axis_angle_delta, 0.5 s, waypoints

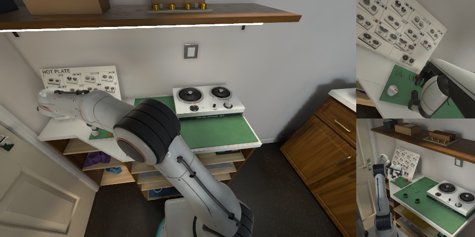R 559 496 79, -1 -1 -100, 97 -25 -1, 7, tips 25 46 155, 25 87 157, 9 62 106, -14 57 94, -31 55 85. Base. Head -7 46. Camera 21 149 631, 69 -8 -72, -12 -99 0

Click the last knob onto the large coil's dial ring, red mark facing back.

position: -0.5 5.6 -3.0; rotation: 0.42 -0.29 -0.86 0.9; gripper: 0.7; thumb: 0.0 0.0 0.0; index: 0.0 -0.1 -0.1; middle: 0.0 0.0 0.0; ring: 0.0 0.0 0.1; little: 0.0 0.0 0.0
